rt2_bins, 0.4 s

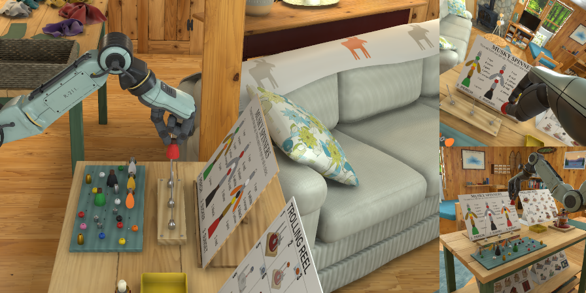R 739 -241 1147, 6 16 -99, 93 -35 0, 0, tips 20 42 148, 22 69 150, 8 54 77, -14 51 68. Camera 200 -1578 1865, 39 80 -45, 91 -42 5

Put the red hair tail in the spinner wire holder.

0 129 128 113 128 128 128 255 128 128 128 128 128 128 128 128 128 128 128 128
